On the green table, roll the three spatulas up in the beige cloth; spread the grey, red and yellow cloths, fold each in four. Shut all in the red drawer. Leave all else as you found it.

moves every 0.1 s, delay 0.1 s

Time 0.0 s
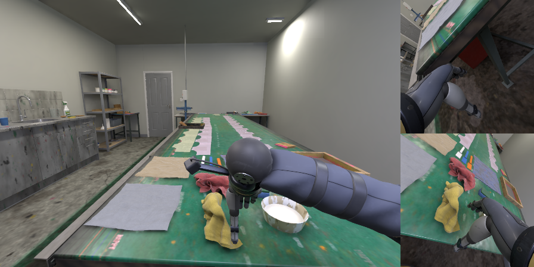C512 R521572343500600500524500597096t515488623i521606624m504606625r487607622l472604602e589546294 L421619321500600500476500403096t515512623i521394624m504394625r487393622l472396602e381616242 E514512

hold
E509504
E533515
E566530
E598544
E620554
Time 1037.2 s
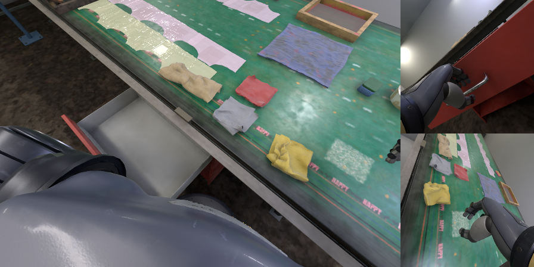C562 R610588277500600500470500595031t515524624i524569626m506570625r490540566l479539559e623558178 L396670289540580545446561441032t515476624i521430625m504430625r487429622l472427609e377581289 E522562

L492464490493500503500
L495460493492500504500
L497459495491500505500
L499461497491500506500
L504463501491500507500
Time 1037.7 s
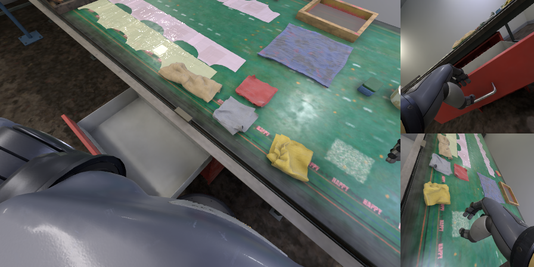C562 R610588277500600500470500595031t515524624i524569626m506570625r490540566l479539559e623558178 L392648284532589532442545432032t515476624i521430625m504430625r487429622l472427609e371550293 E522562

L509466505492500507500
L516469512492500506500
L522471518492500506500
L526473522493501506500
L527475524493501506500
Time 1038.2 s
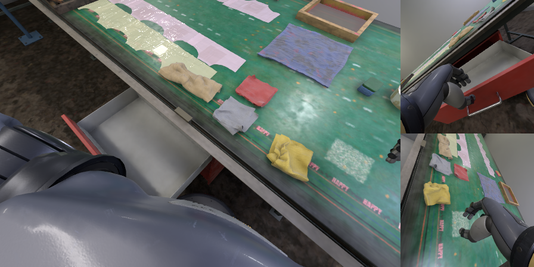C562 R610588277500600500470500595031t515524624i524569626m506570625r490540566l479539559e624558178 L400632290520596518437527427032t515476624i521430625m504430625r487429622l472427609e376524294 E522562

L525477524494500506500
L523479524494500505500
L522481525495500504500e522465494
L522482526495500504500e521469491
L523483526496500504500e522473494
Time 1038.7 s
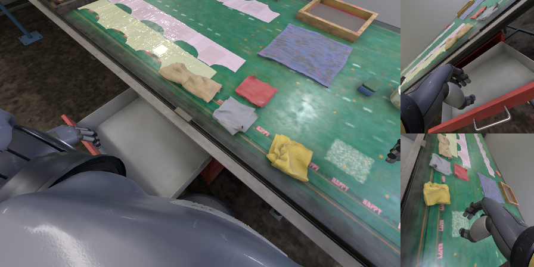C562 R610588277500600500470500595031t515524624i524569626m506570625r490540566l479539559e623558178 L413621303510599507434512425032t515476624i521430625m504430625r487429622l472427609e390500293 E522562

L525484527496500504500
L526486528496499503500
L525488527497500503500e513486494
L521491523498500502500e502493489
L515493518498500501500e494499487
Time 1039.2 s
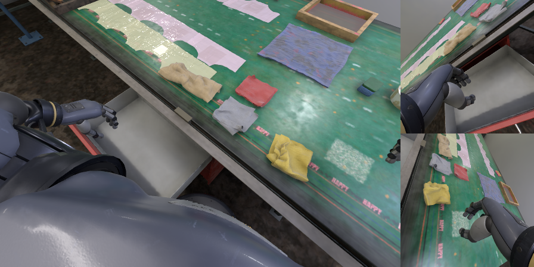C562 R609588277500600500470500595031t515524624i524569626m506570625r490540566l479539559e623558178 L427613319502600498434500425032t515476624i521430625m504430625r487429622l472427609e400488289 E522562

L508496510
hold
hold
hold
hold
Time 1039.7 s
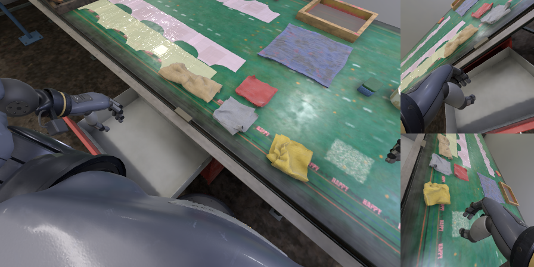C562 R610588277500600500470500595031t515524624i524569626m506570625r490540566l479539559e623558178 L430612321502600497434499425032t515476624i521430625m504430625r487429622l472427609e399488287 E522562

Le489505489
Le480509479
Le479512476
Le482512477
Le484512480
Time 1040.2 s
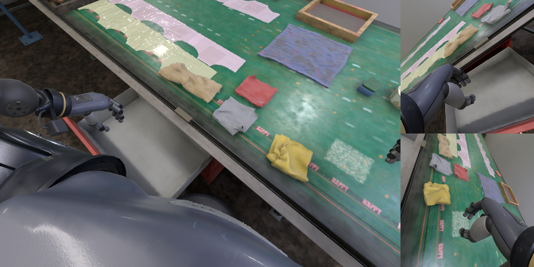C562 R610588277500600500470500595031t515524624i524569626m506570625r490540566l479539559e624558178 L430612321502600498434500425032t515476624i521430625m504430625r487429622l472427609e393492280 E522562

hold
L502500502t500506500i500495500m500494500r500494500l500495500e486512485
L507497508t500514500i500486500m500486500r500488500l500486500
L513493514501501501500t500522500i500479500m500479500r501483501l501482499
L522490520501501501500t500523500i500480500m500477500r500478500l500482496
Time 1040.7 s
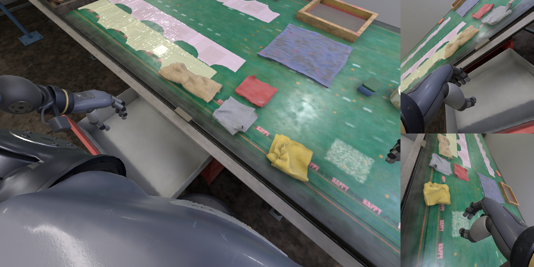C562 R610588278500600500470500595031t515524624i524569626m506570625r490540566l479539559e624558178 L432611324502600498434499425051t515485624i521420625m504420625r487420622l472417610e385498272 E522562

L529488525502501501500t500516500i500487500
L529487528i500492500r500490499l500493497
L528488529501500501500
L528491528501501501500t500501500
L528493528
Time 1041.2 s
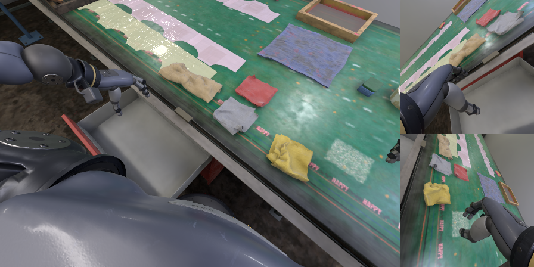C562 R610588277500600500470500595031t515524624i524569626m506570625r490540566l479539559e623558178 L449604339499600500433500426090t515506624i521401625m504401625r488400622l473401605e373521280 E522562

L528494529
L527495530
L527497531
L527498531500500501500e518575541
L528497530499500501500
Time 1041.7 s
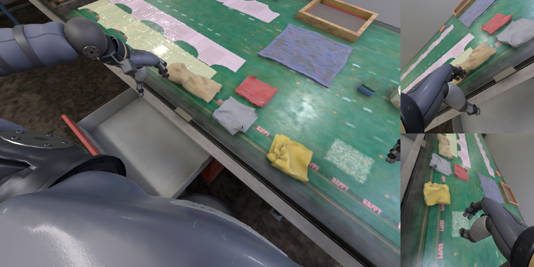C562 R610588277500600500470500595031t515524624i524569626m506570625r490540566l479539559e623558178 L463602355499600500433500426090t515506624i521401625m504401625r488400622l472400605e374547298 E522562

L529497530499500501500
L529498530499500502500
L529498530499500502500
L529499530498500502500
L527499529498500503500
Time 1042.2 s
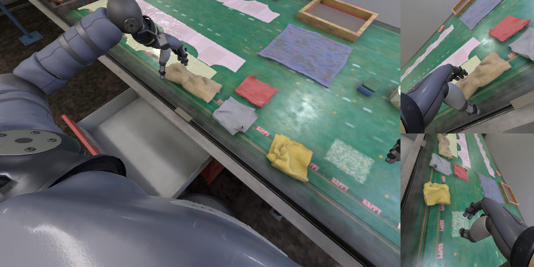C562 R610588277500600500470500595031t515524624i524569626m506570625r490540566l479539559e623558178 L478601371497600497433495426090t515506624i521401625m504401625r488400622l472400605e393576319 E522562

L523499524499500502500
L517499517499500501500
L508500509
hold
hold
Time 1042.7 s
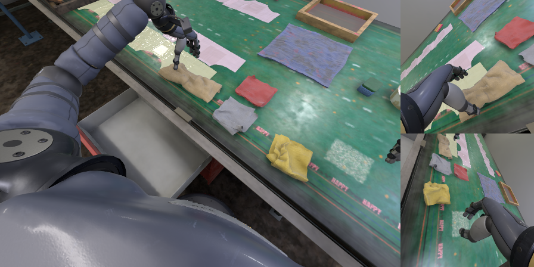C562 R610588277500600500470500595031t515524624i524569626m506570625r490540566l479539559e623558178 L487601381494600494433491426090t515506624i521401625m504401625r488400622l472400605e409580329 E522562

hold
hold
Lm500499500r500499500
L500503499t500506499i500494499m500493500r500493500l499495497
L500507499
L500511499t500505499i500495499
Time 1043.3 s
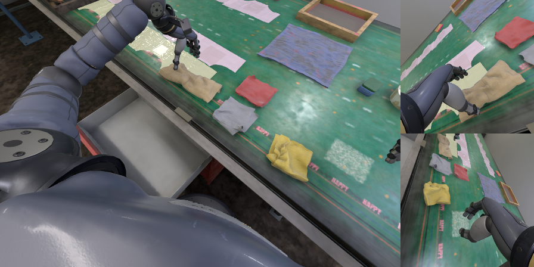C562 R610588277500600500470500595031t515524624i524569626m506570625r490540566l479539559e623558178 L487601381494600494433491426094t515507624i521399625m504399625r488398622l472399604e409580329 E522562

L501514499
L501515499500501500500
L501515499
L500514499
L500514499
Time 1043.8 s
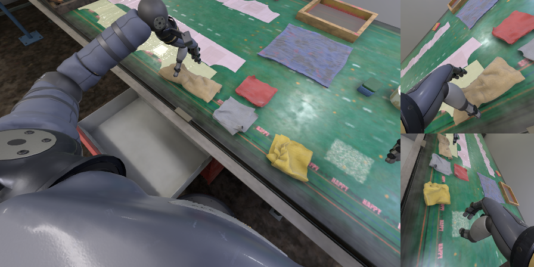C562 R610588277500600500470500595031t515524624i524569626m506570625r490540566l479539559e623558178 L488608380494600494432491427096t515512623i522394624m504394625r488394622l472398604e408583327 E522562

L500515500
L500515500
L500515500
L500514500
L500512500
